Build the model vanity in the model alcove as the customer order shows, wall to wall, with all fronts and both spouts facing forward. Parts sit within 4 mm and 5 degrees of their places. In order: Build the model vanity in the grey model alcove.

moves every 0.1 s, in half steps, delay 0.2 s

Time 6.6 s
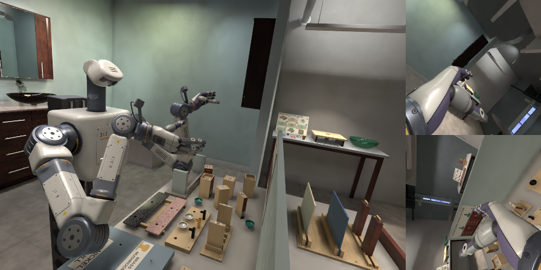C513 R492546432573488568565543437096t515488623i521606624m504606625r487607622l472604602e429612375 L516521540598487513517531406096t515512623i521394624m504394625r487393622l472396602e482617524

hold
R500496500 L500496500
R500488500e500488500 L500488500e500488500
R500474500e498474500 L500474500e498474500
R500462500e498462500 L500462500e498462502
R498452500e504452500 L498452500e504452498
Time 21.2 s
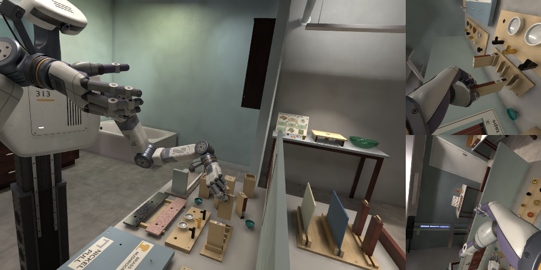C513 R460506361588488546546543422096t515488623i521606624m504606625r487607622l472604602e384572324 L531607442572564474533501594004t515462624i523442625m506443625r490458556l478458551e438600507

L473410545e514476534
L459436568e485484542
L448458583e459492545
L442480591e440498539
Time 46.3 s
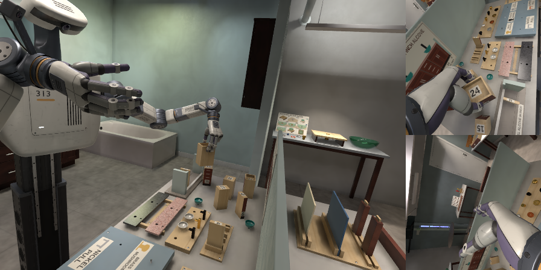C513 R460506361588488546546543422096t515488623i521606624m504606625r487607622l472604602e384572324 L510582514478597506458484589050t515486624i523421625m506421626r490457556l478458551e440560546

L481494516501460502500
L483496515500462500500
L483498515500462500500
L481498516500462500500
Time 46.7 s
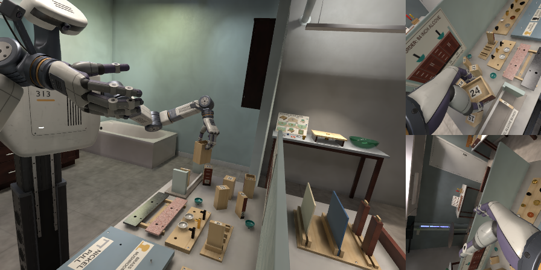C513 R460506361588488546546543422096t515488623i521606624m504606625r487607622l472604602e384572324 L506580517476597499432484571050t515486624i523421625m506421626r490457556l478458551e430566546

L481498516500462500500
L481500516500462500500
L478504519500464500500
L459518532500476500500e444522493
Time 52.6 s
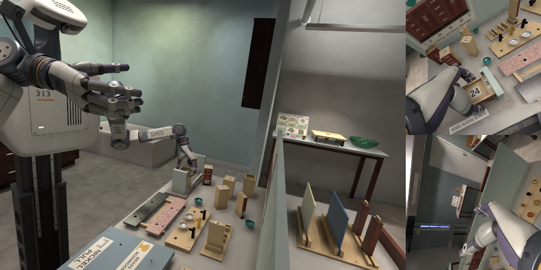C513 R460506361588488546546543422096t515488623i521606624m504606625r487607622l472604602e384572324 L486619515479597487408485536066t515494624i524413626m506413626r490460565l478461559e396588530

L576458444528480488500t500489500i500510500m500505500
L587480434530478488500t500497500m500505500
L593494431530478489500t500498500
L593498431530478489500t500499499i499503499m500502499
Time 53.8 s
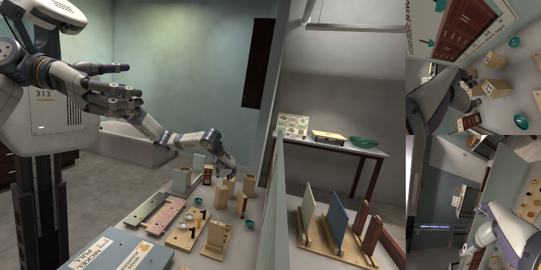C513 R460506361588488546546543422096t515488623i521606624m504606625r487607622l472604602e384572324 L535607482489591541401494487034t515478624i523429625m506429625r490460566l479461560e459582516

L572528447525484501500
L549538461521488500500
L524530481513494501500
L506514492
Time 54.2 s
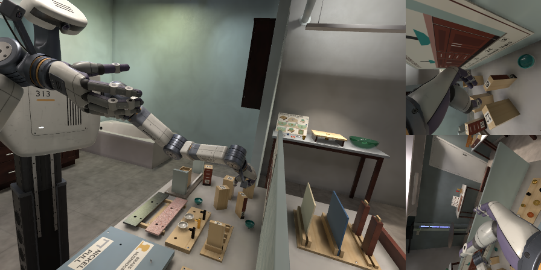C513 R460506361588488546546543422096t515488623i521606624m504606625r487607622l472604602e384572324 L553610470481580557404498471034t515478624i523429625m506429625r490460566l478461560e475579489

L499504498
hold
hold
hold
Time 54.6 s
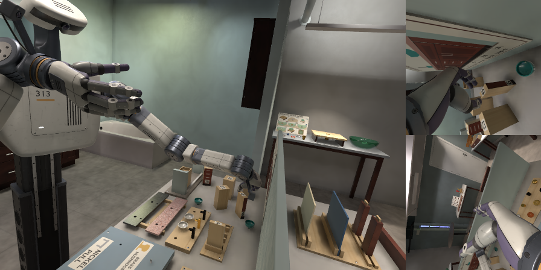C513 R460506361588488546546543422096t515488623i521606624m504606625r487607622l472604602e384572324 L556613468479576561405500468034t515478624i523429625m506429625r490460566l478461560e477578481

hold
L500502500
hold
hold
hold
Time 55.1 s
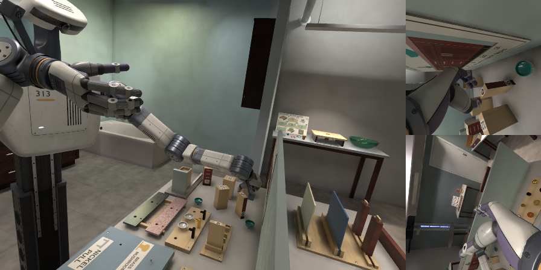C513 R460506361588488546546543422096t515488623i521606624m504606625r487607622l472604602e384572324 L556613468479577561405500468034t515478624i523429625m506429625r490460566l478461560e477578481

L498524501
L499546502
L497550505
L500538506499498498500
L499522504
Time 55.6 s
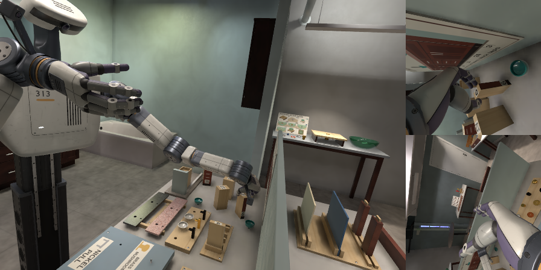C513 R460506361588488546546543422096t515488623i521606624m504606625r487607622l472604602e384572324 L556619468479577561405500468034t515478624i523429625m506429625r490460566l478461560e476580481

hold
hold
L500500500t500494500i500505500m500506500
Lt500488500i500511500m500512500
Lt500488500i500511500m500512500
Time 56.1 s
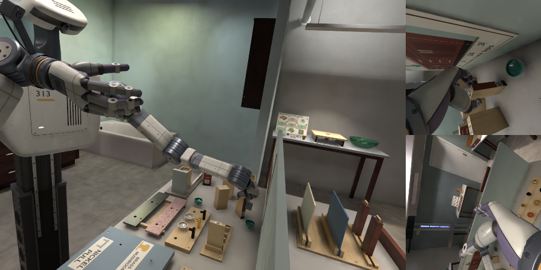C513 R460506361588488546546543422096t515488623i521606624m504606625r487607622l472604602e384572324 L556623469479577561405500467034t515478624i523429625m506429625r490460566l478461560e475581480

Lt500490500i500510500m500506500
Lt500499499i501500500m500502499
Lt501492497i499502498m500505497r500500499l501500499
Lt502484494i499506497m499508496r500500497l501500497
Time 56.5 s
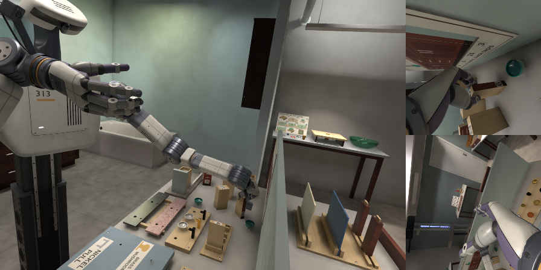C513 R460506361588488546546543422096t515488623i521606624m504606625r487607622l472604602e384572324 L556623469479577561405500467016t515469625i524439626m507439626r490460566l478461560e475581480

Lt502479493i498509497m499510496
Lr500500497l501500497
Lr500500497
Lr500500497l500500498
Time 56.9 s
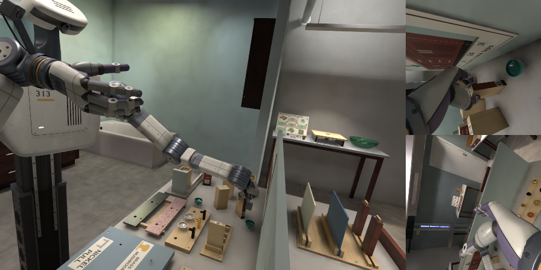C513 R460506361588488546546543422096t515488623i521606624m504606625r487607622l472604602e384572324 L556623469479577561405500467014t515468624i524439625m506439625r490460564l479461557e475581480

Lm499510495r500500497l500500498
hold
Lr500499497l500499498
hold
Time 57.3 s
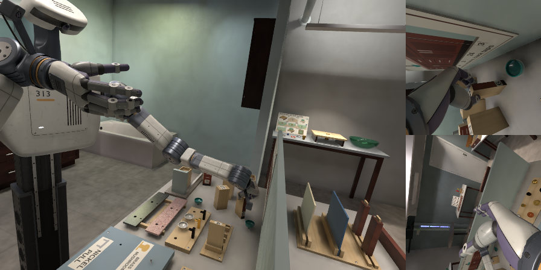C513 R460506361588488546546543422096t515488623i521606624m504606625r487607622l472604602e384572324 L556623469479577561405500467014t515468624i523439625m506439626r490460560l479461554e475581480

hold
L500498500m500510496r500499498l500499499
hold
hold
Lt501481494r499498499l500499499
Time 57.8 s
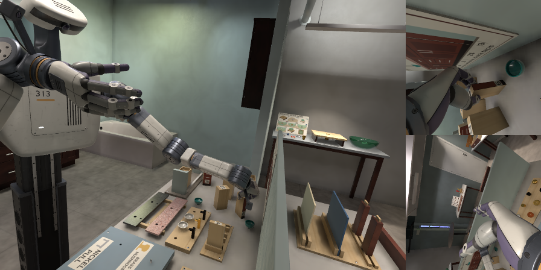C513 R460506361588488546546543422096t515488623i521606624m504606625r487607622l472604602e384572324 L556623469479577561405500467014t515468624i523439625m506440625r490459557l479460552e475581480

hold
hold
L500480500
L500460500500504500500
L498438501500516500500
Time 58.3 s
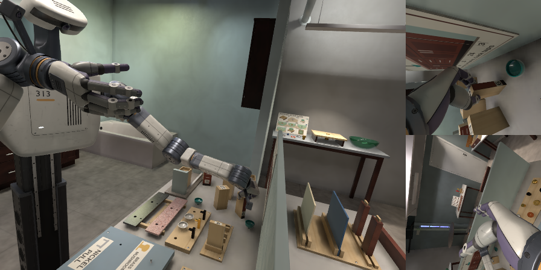C513 R460506361588488546546543422096t515488623i521606624m504606625r487607622l472604602e384572324 L556623469479577561405500467014t515468624i523439625m506439626r490457556l478458551e475581480

L496428501500528500500
L495420504500536500500
L491422507500538500500
L484426517500538500500e493476579
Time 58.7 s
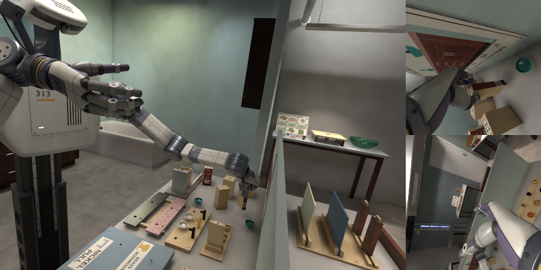C513 R460506361588488546546543422096t515488623i521606624m504606625r487607622l472604602e384572324 L556608469490577563401500484014t515468624i523439625m506439626r490457556l478458551e475579490

L477434529501536502500
L467446546501536502500
L460460557500538500500
L456474560498536501500t500481493
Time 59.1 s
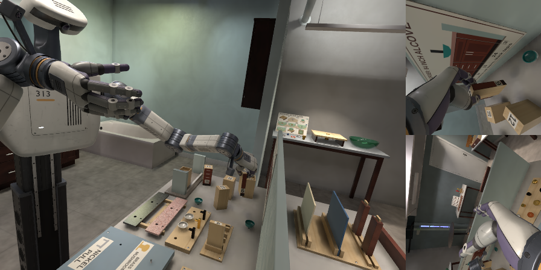C513 R460506361588488546546543422096t515488623i521606624m504606625r487607622l472604602e384572324 L553595473505577564400500508014t515468624i523439625m506439626r490457556l478458551e473575503

L458484557499532502500
L461492552501530502500e441448595
L464496549500530500500e429478574
L462500550499530502500e413518553
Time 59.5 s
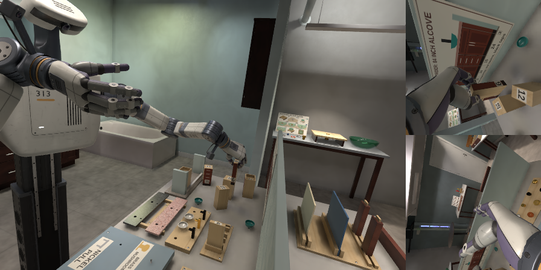C513 R460506361588488546546543422096t515488623i521606624m504606625r487607622l472604602e384572324 L545590485521577560406500533014t514468624i523439625m506439626r490457556l478458551e463566527

L456502560499532502500e395542542
L453500569500536500500
L452500574502536499500
L454498573502536499500
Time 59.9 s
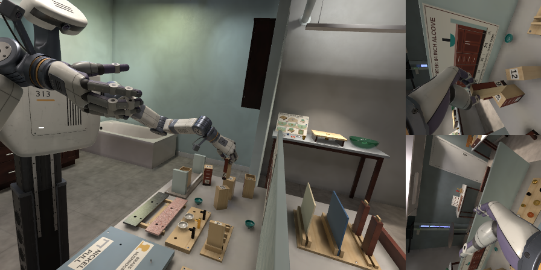C513 R460506361588488546546543422096t515488623i521606624m504606625r487607622l472604602e384572324 L537590496534578553416499555014t514468624i523439625m506439626r490457556l478458551e446567539

L455500571500536500500
L453500571500538500500
L453498571502538501500e413496510
L453498571502536501500e428516493
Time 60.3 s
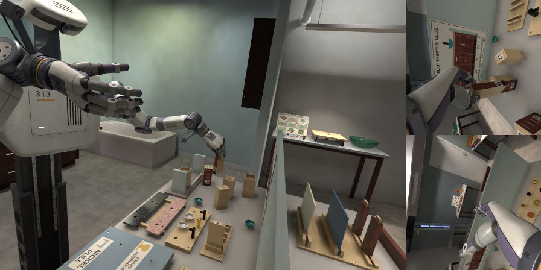C513 R460506361588488546546543422096t515488623i521606624m504606625r487607622l472604602e384572324 L526590512549578540437500578014t514468624i523439625m506439626r490457556l478458551e417568548

L455500569500538500500e443530481
L457502568500538500500e459530478
L457502568500538500500e470516488
L454502567502538501500e479498500
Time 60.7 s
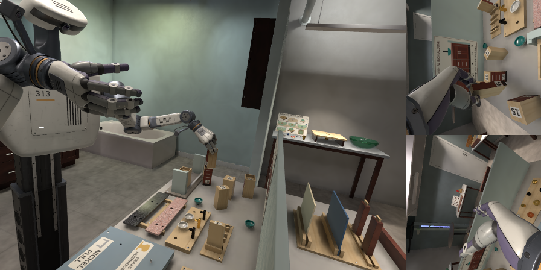C513 R460506361588488546546543422096t515488623i521606624m504606625r487607622l472604602e384572324 L518590525557577528457499590014t514468624i523439625m506439626r490457556l478458551e406571546

L455502569502540501500
L457504568501540502500
L458514566501538502500
L459524563502538499500e515500502
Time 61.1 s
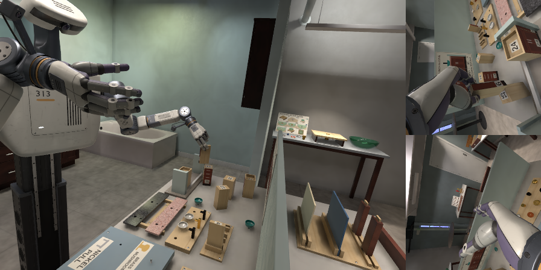C513 R460506361588488546546543422096t515488623i521606624m504606625r487607622l472604602e384572324 L508590539562577512483498599014t514468624i523439625m506439626r490457556l478458551e401572545

L464538558502538499500e526508497
L470550550501538502500e532502502
L479564537502538501500e535494507
L487572522502538501500
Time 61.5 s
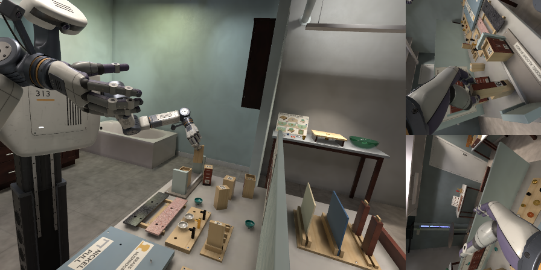C513 R460506361588488546546543422096t515488623i521606624m504606625r487607622l472604602e384572324 L500596551564577494511498599014t514468624i523439625m506439626r490457556l478458551e403572545

L496566509502532501500
L501554504502526501500e536486509
L501530502501516502500e519484507
hold
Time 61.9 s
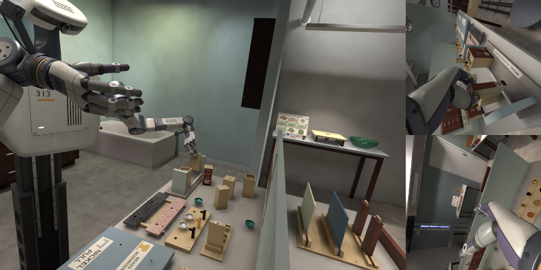C513 R460506361588488546546543422096t515488623i521606624m504606625r487607622l472604602e384572324 L498610554560577479535498594014t514468624i523439625m506439626r490457556l478458551e411571546

L500500500500500500500
hold
hold
L500508500500498500500
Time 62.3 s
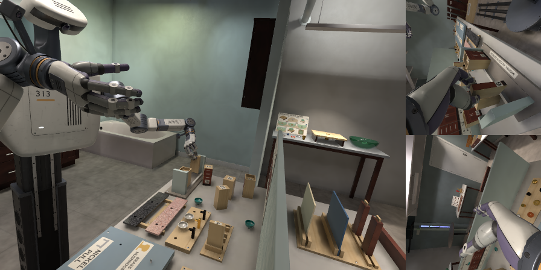C513 R460506361588488546546543422096t515488623i521606624m504606625r487607622l472604602e384572324 L498613555559578477539498592014t514468624i523439625m506439626r490457556l478458551e414569547

L500520500498496499500
L501526502496496499500
L501524502
L502518499
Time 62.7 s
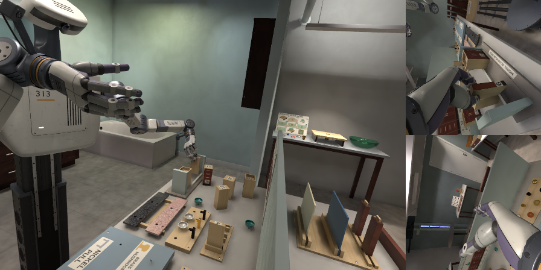C513 R460506361588488546546543422096t515488623i521606624m504606625r487607622l472604602e384572324 L498615555559577477538499593014t514468624i523439625m506439626r490457556l478458551e414570547

L504516499
L502514499
L500514500
hold
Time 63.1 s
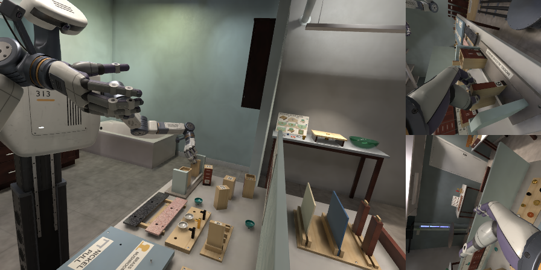C513 R460506361588488546546543422096t515488623i521606624m504606625r487607622l472604602e384572324 L498619555559577476537500593014t514468624i523439625m506439626r490457556l478458551e415572546

L500504500
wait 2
Lt501487496i499507498m500508497
Lt500496499i500502499m500502499
Lt500501500i500499500m500499500
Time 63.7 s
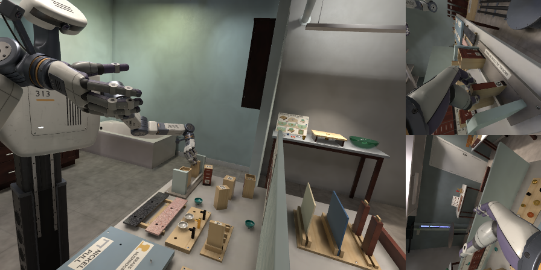C513 R460506361588488546546543422096t515488623i521606624m504606625r487607622l472604602e384572324 L498621555559577477537500593014t514468624i523439625m506439626r490457556l478458551e415572545

Lt500503500i500496500m500496500
Lt500505500i500494500m500493500
Lt501506500i500493500m500493500r500501502l500501501
Lt501504500i500496500r500502506l501502505
Lr500501504l500502504
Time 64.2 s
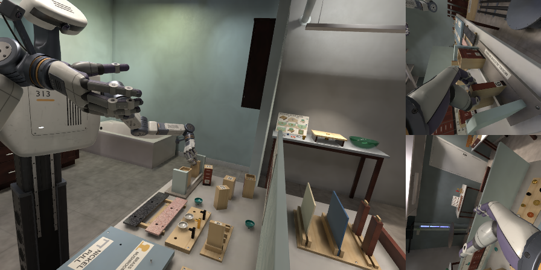C513 R460506361588488546546543422096t515488623i521606624m504606625r487607622l472604602e384572324 L498621555559577477537500593022t514472624i523435625m506435626r490457556l478458551e415572545

Lm500500499r500501506l501501506
Lr500501505l501501504
Ll501501504
Lr500500502
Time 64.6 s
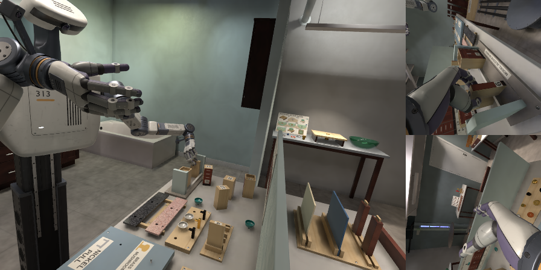C513 R460506361588488546546543422096t515488623i521606624m504606625r487607622l472604602e384572324 L498621555559577477537500593030t515475624i523431625m506431625r490459561l478460556e415572545

Lr500500501l500500501
hold
L496484501500502500500i501500500
L488460503t500502500i501498500m500498500
L493444490501510502500t500514500i500486500m500486500
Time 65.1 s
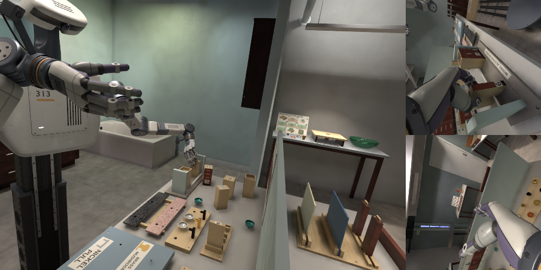C513 R460506361588488546546543422096t515488623i521606624m504606625r487607622l472604602e384572324 L498621555559577476537500593030t515476624i523431625m506431625r490459566l478461560e415572545

L506438463501520504500t500520500i500480500m500480500
L528450436503526503500m500484500e526478511
L541472418504528505500
L551488409502530506500
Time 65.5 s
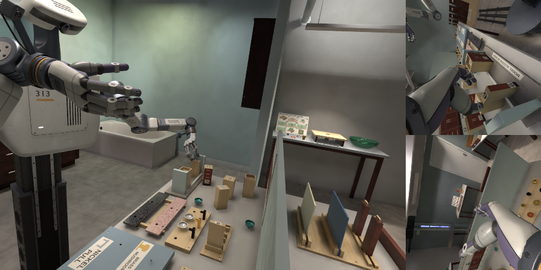C513 R460506361588488546546543422096t515488623i521606624m504606625r487607622l472604602e384572324 L498609550556578471546499589061t515491625i524415625m506415625r490459566l478461560e415569547

L553496408502530506500
L555498408504530505500
L553500408504530505500e576478489
L553500408503528503500e579474486
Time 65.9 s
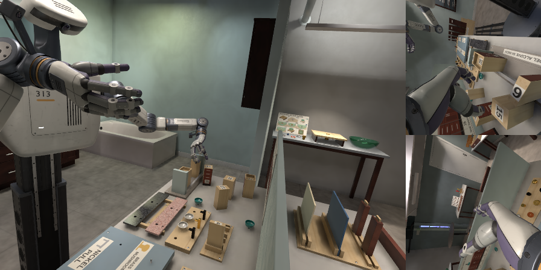C513 R460506361588488546546543422096t515488623i521606624m504606625r487607622l472604602e384572324 L508607531545581463564500577070t515496624i524411625m506411625r490459566l478461560e426567547

L553500406503528503500e586472480
L553500408503528503500
L551502415505528503500
L545504423505524503500
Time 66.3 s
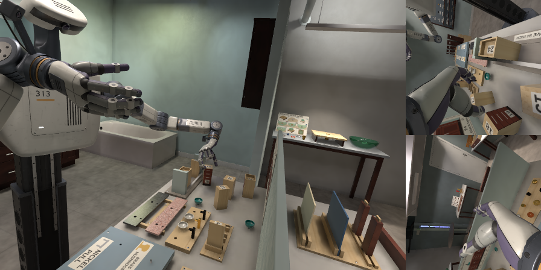C513 R460506361588488546546543422096t515488623i521606624m504606625r487607622l472604602e384572324 L519607511534583456579500562070t515496624i524411625m506411625r490459566l478461560e443562544

L540508429504522501500e571482457
L536510436502520501500
L532518443502520501500
L529532446502520501500e552524434
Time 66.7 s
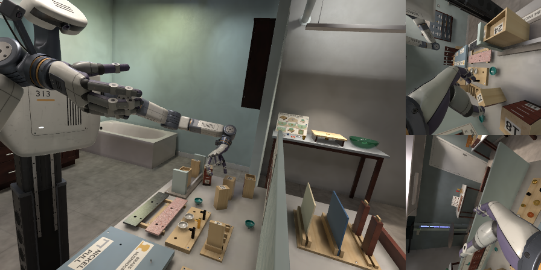C513 R460506361588488546546543422096t515488623i521606624m504606625r487607622l472604602e384572324 L528608495525585454588499547070t515496624i524411625m506411625r490459566l478461560e460557536

L520528461502514501500
L510512483502506499500
L501502498
hold
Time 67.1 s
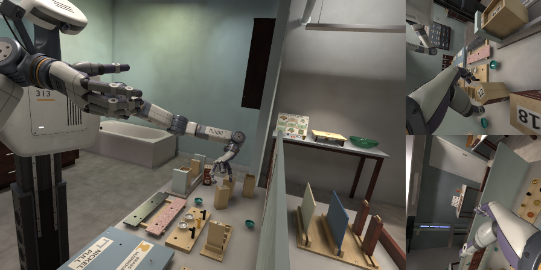C513 R460506361588488546546543422096t515488623i521606624m504606625r487607622l472604602e384572324 L533613485518586453593500536070t515496624i524411625m506411625r490459566l478461560e470560523

L500500500500500500500
hold
hold
hold
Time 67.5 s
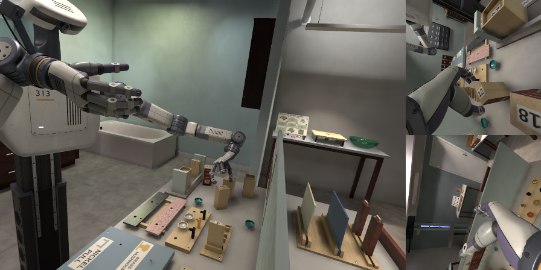C513 R460506361588488546546543422096t515488623i521606624m504606625r487607622l472604602e384572324 L533613486518587453593500536070t515496624i524411625m506411625r490459566l478461560e470561523

L498502501
L501520496
L504540491500502500500
L505548488
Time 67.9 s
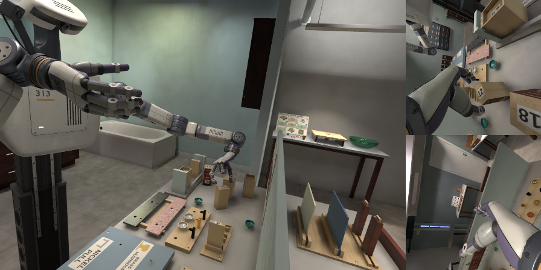C513 R460506361588488546546543422096t515488623i521606624m504606625r487607622l472604602e384572324 L533614485518587453593500536070t515496624i524411625m506411625r490459566l478461560e470561523

L504540491
L503522495
L500506500500500500500
hold
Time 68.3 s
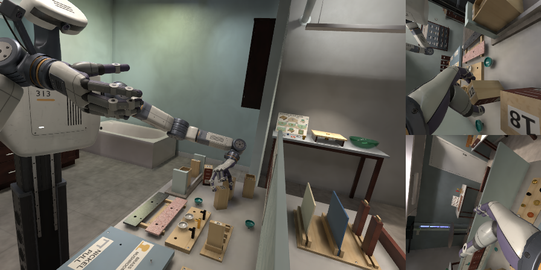C513 R460506361588488546546543422096t515488623i521606624m504606625r487607622l472604602e384572324 L534623483518587453594500535070t515496624i524411625m506411625r490459566l478461560e472564518

Lt500493500i500507500m500506500
Lt500487500i500513500m500512500
Lt500488500i500513500m500512500
Lt500497500i500502500m500501500
